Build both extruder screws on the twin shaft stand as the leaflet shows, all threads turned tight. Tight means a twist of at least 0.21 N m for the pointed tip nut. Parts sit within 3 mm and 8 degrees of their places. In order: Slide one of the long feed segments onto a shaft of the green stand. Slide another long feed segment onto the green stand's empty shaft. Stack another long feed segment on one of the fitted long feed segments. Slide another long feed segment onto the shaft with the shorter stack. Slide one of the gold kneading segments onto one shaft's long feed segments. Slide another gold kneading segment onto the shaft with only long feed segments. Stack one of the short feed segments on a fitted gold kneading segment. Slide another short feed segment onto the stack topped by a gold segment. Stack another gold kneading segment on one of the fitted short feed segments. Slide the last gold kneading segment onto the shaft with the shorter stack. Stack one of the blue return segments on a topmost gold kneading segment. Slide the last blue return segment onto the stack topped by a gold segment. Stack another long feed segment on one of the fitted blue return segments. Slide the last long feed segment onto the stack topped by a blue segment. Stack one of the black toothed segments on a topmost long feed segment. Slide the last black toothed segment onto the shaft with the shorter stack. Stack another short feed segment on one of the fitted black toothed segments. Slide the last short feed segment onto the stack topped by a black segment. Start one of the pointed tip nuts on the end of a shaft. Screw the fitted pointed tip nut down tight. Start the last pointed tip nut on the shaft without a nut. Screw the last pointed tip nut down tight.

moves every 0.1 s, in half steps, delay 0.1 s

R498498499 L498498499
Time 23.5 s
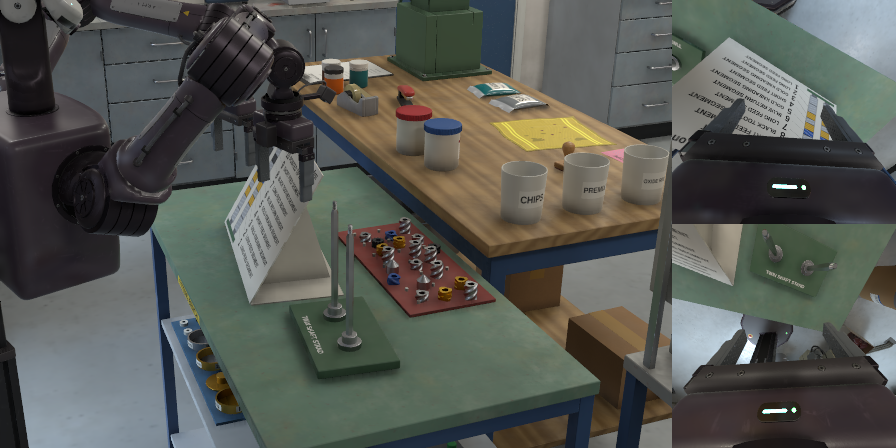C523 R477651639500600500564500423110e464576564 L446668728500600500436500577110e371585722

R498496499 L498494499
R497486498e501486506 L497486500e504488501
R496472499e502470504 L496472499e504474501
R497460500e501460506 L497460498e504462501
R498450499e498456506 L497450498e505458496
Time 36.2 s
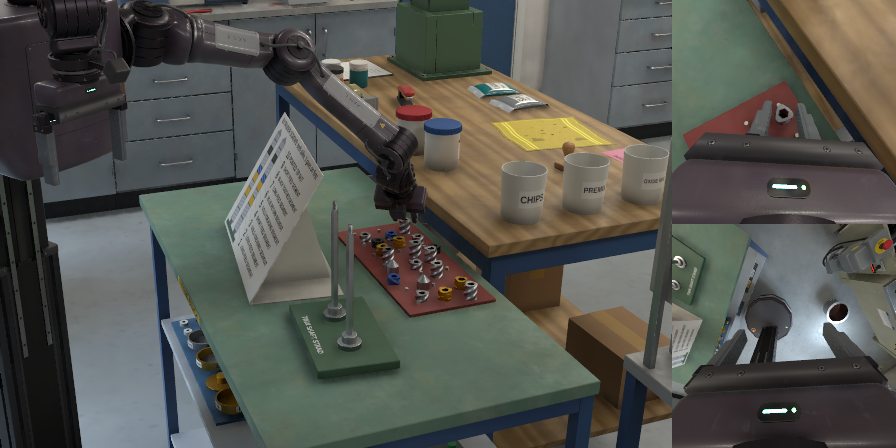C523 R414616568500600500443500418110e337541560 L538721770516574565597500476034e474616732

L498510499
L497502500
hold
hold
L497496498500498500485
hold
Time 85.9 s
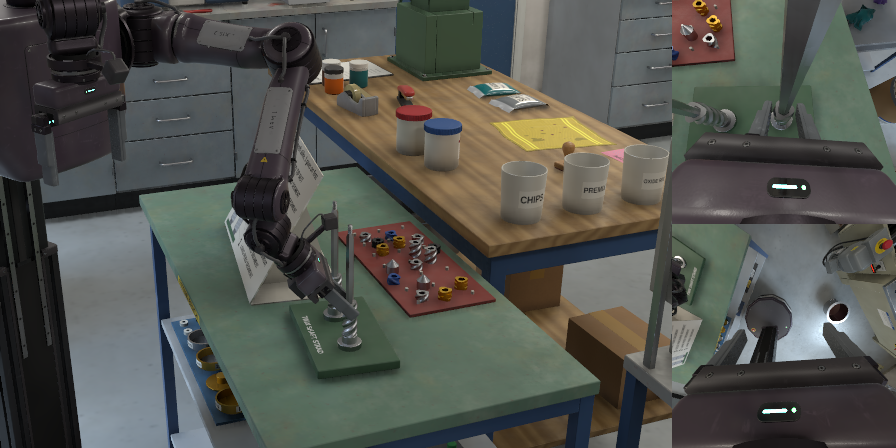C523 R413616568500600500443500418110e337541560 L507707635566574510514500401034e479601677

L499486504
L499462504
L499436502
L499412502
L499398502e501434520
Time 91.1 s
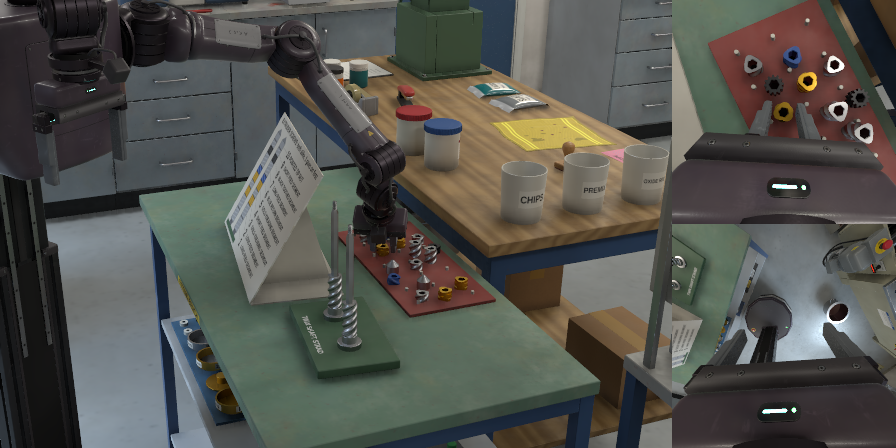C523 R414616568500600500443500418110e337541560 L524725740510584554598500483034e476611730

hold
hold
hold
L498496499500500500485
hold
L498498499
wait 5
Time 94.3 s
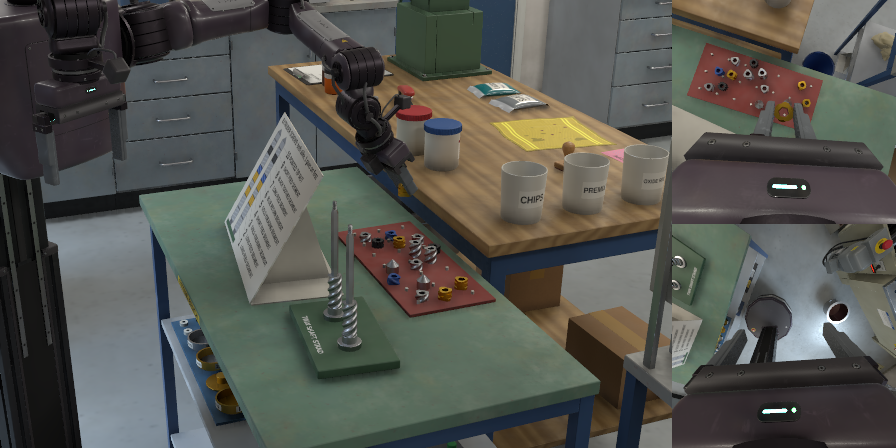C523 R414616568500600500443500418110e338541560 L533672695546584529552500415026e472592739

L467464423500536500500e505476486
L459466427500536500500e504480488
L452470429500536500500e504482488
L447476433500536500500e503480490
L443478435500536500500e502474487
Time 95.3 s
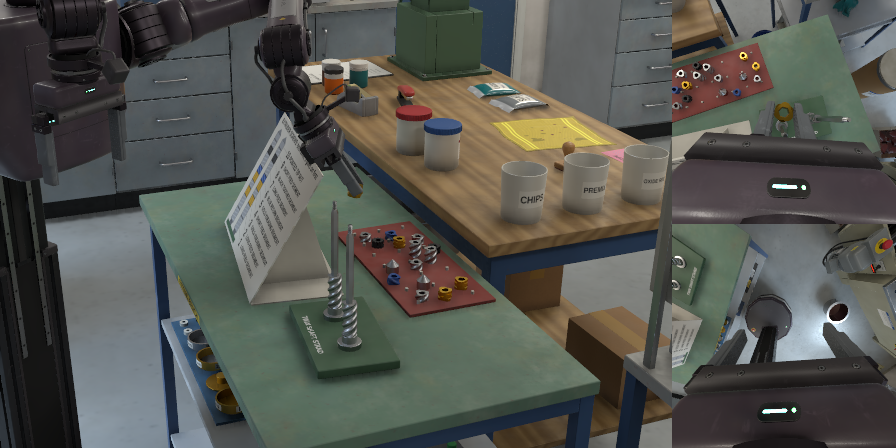C523 R413616568500600500443500418110e338541560 L508660662554584496492500400026e473583736

L489498495
hold
hold
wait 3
L496498502
hold
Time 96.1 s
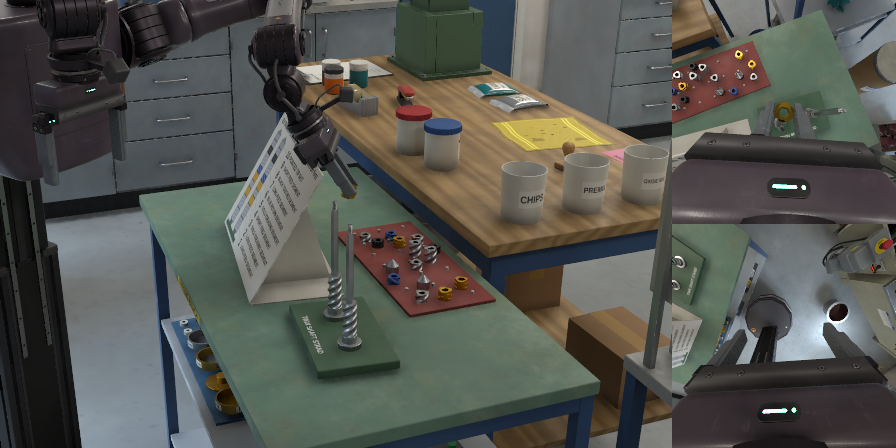C523 R414616568500600500443500418110e338541560 L506660661554584494489500401026e473583735

hold
hold
L487500501
L477500501
L473498503e501490496
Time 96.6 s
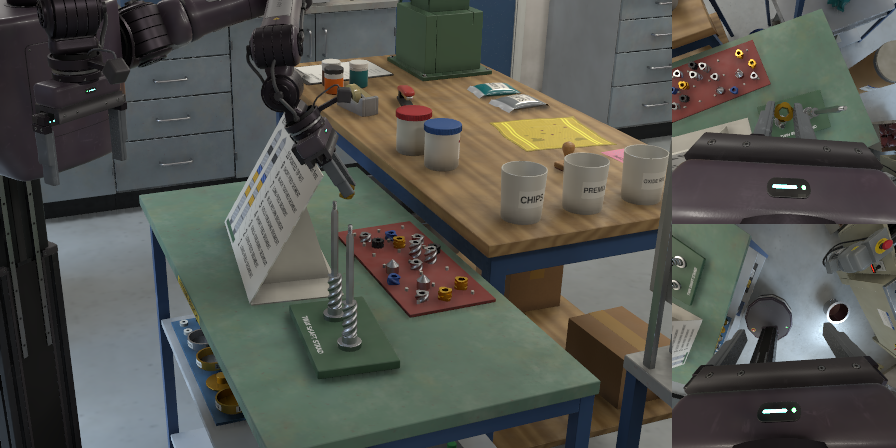C523 R414616568500600500443500418110e338541560 L505660661554584494489500401026e473583735

L473498503e500484493
L479502502e501486491
L487506501e503490490
L493510500e503494492
L497512500
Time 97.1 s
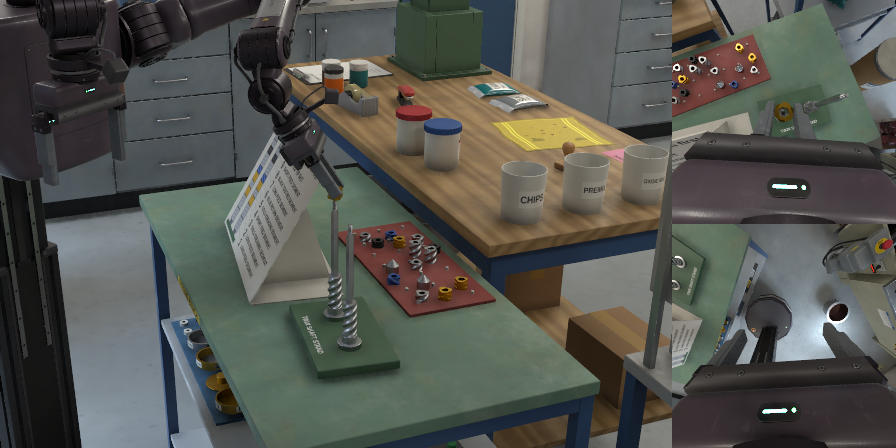C523 R413616568500600500443500418110e338541560 L500661662554584494489500401026e473580734

L497514500
L496518502
L496520502
L497522500
L498526499
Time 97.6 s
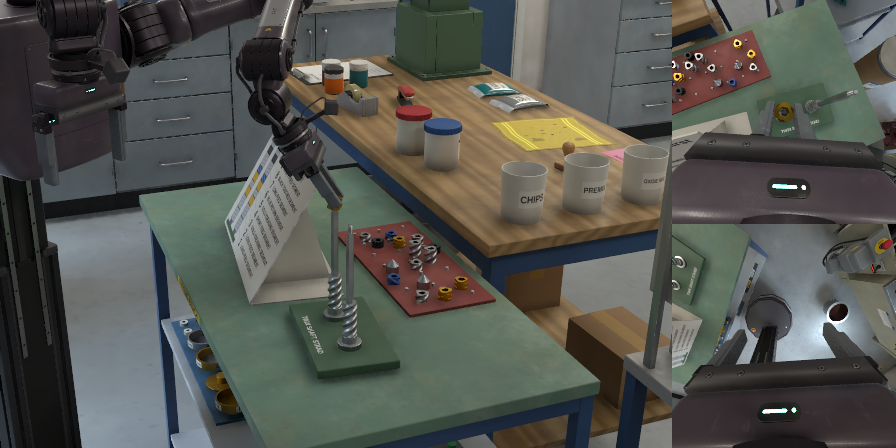C523 R414616568500600500443500418110e338541560 L500666662554584495489500401026e474581733

L497532500
L497544500
L499558502
L497574500e512546489
L497584500e506558495
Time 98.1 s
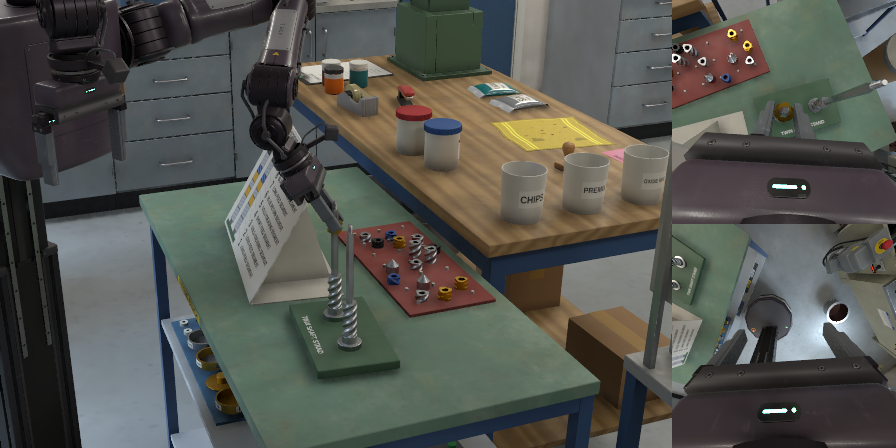C523 R413616568500600500443500418110e338541560 L500679662554584495489501401026e476586730

L499580502e507550493
L497564500e502542494
L497546500e501534498
L497532500e503524500
L497518500
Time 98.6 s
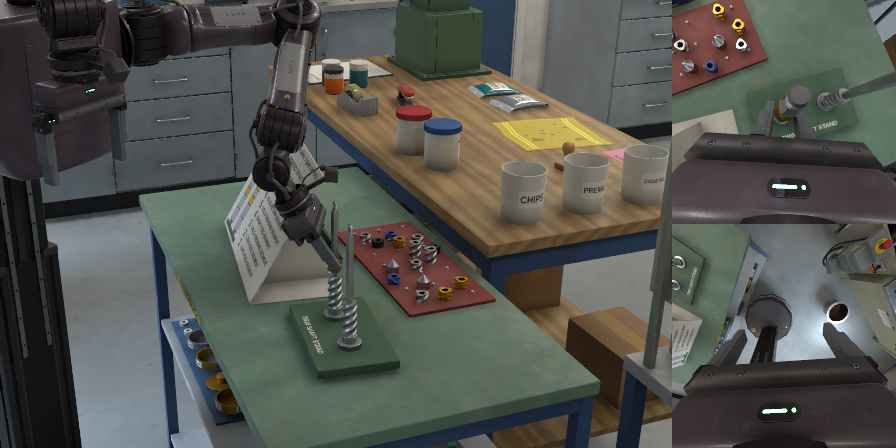C523 R414616568500600500443500418110e337541560 L500698662554584495489500401026e478599729

L497512500
hold
hold
hold
L499498502
hold
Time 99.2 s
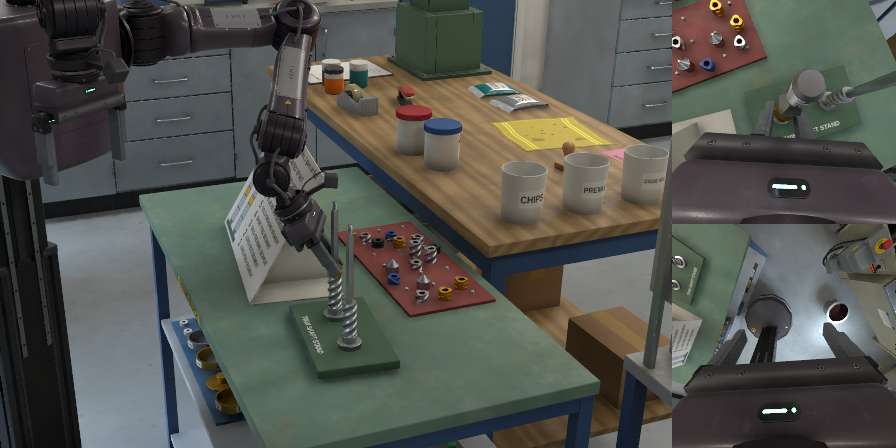C523 R413616568500600500443500418110e338541560 L500700662554584494489500401026e478600729

hold
hold
L498498499500500500510
L498498499500500500508
hold
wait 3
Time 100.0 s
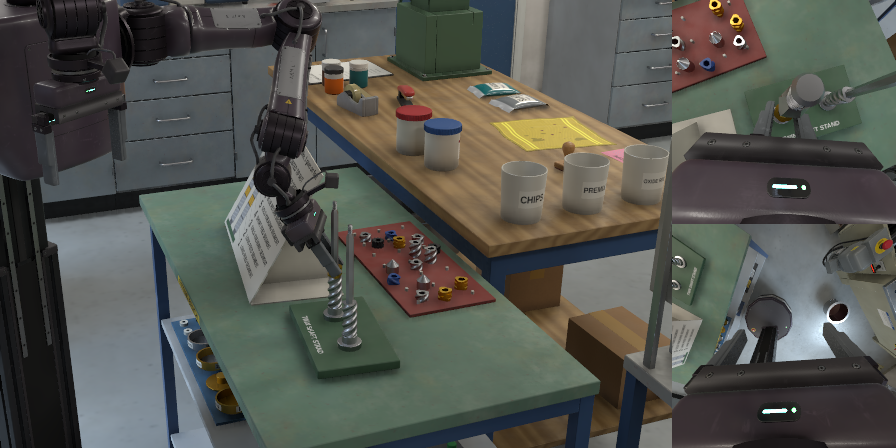C523 R414616568500600500443500418110e338541560 L500700661554584494489500401033e478600729

hold
L496480502
L496456502
L499428502
L499406502
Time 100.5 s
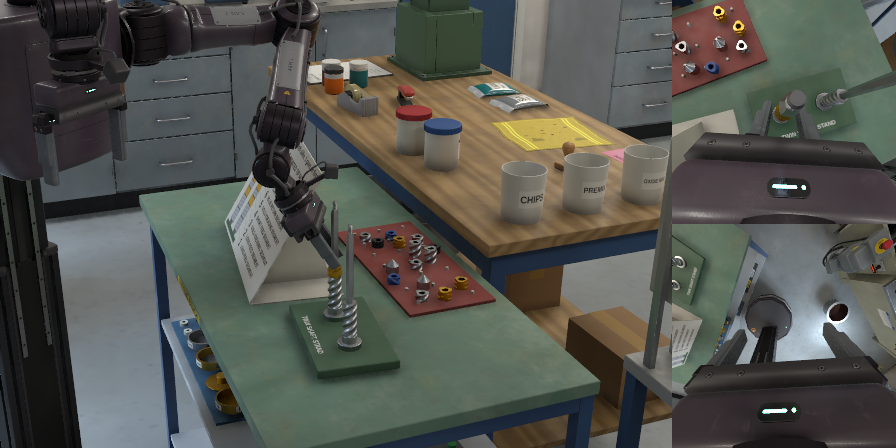C523 R414616568500600500443500418110e338541560 L500693662554584494489500401034e477599730

L497394500
L497392500e494452505
L500396500e492438504
L502400501501500498500e490446503
L507420505501502498500e488468514
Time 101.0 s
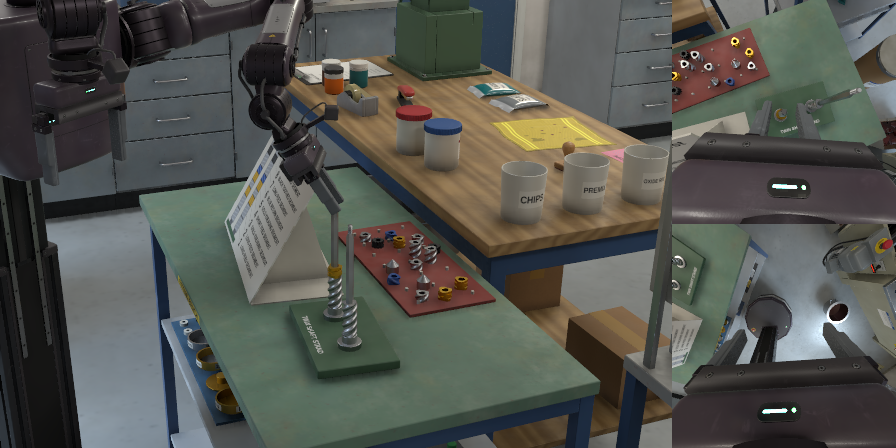C523 R414616568500600500443500418110e338541560 L500665662554584494489500401034e474588735

L519446508500504500500
L540472516500510500500
L562494527500516500500
L577514537500520500500
L583530542500524500500
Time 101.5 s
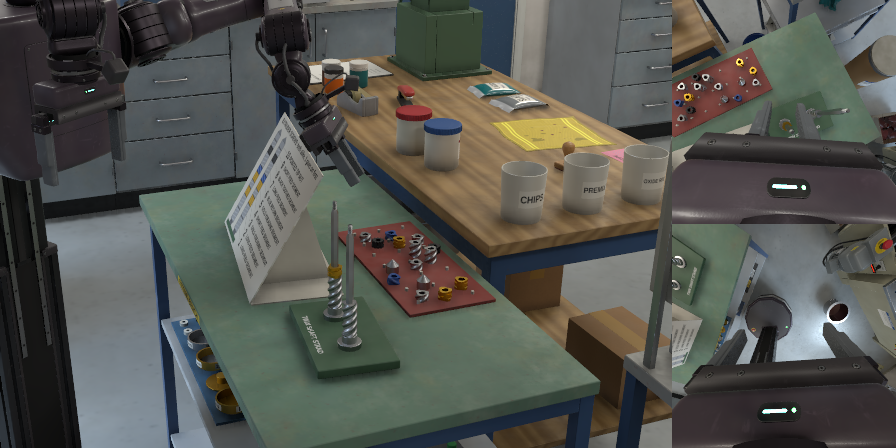C523 R413616568500600500443500418110e338541560 L511656666553584489479500402034e468587744

L580544542500526500500
L576556541501524498500
L570564540500524497500
L566570539498524499500
L560574540498522499500
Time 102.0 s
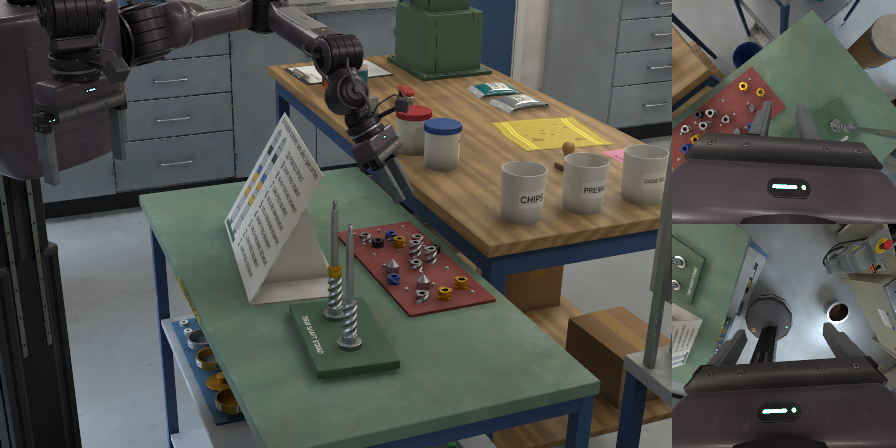C523 R414616568500600500443500418110e338541560 L533671677549584477458500409034e460596755

L558576539498522499500
L556578539500522497500
L555578536500522497500
L554578538500522500500
L556576539500522500500
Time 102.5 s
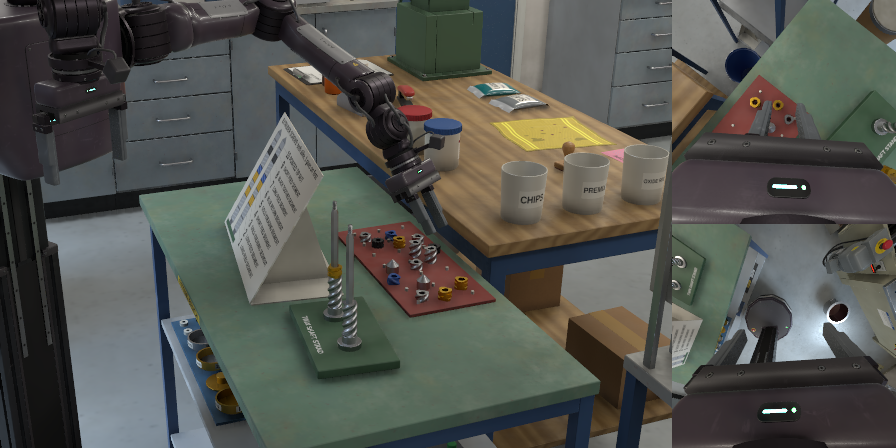C523 R414616568500600500443500418110e338541560 L550693688544584467440500420034e464598751

L552568537500522500500
L546558532500520500500e532542444
L534540524498514499500e525542454
L520528517498510499500
L510512507501506498500
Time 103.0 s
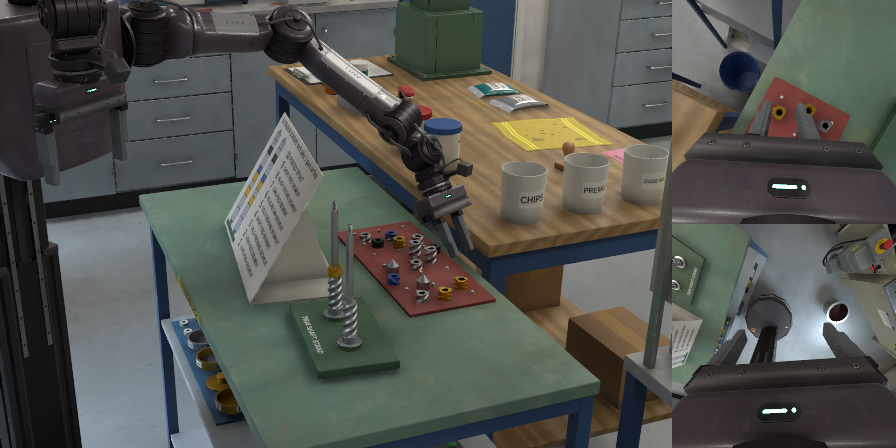C523 R414616568500600500443500418110e337541560 L563708697537584460427499432034e473606738

hold
hold
hold
L497512500
L497528500
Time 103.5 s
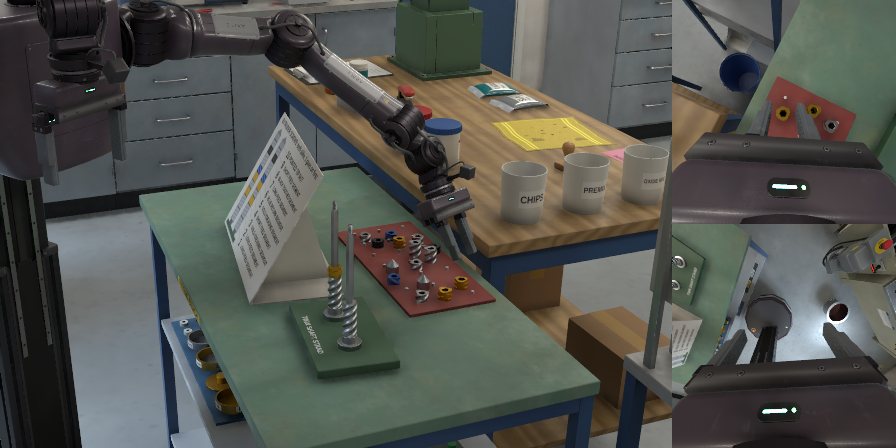C523 R414616568500600500443500418110e337541560 L564710697537584460426500433034e474608736

L498536499
L497536498
L496536499
L496534499
L496530499
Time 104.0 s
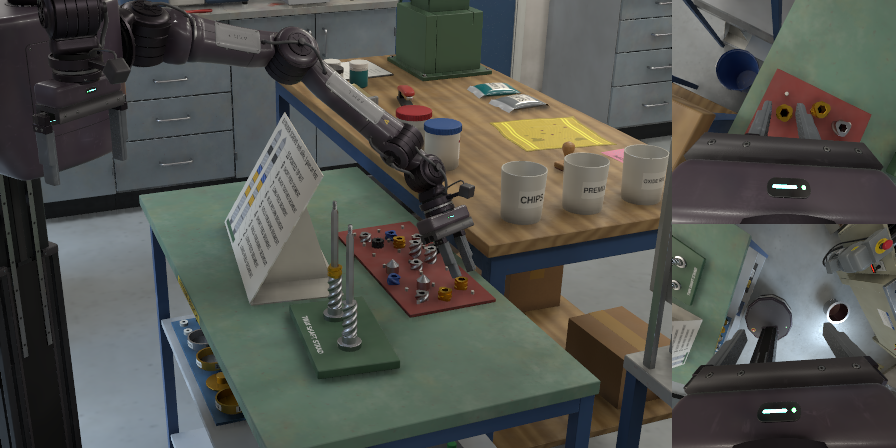C523 R414616568500600500443500418110e337541560 L564721697536584460426500433034e475615730

L496524499
L496512499
hold
L498496499
hold
hold
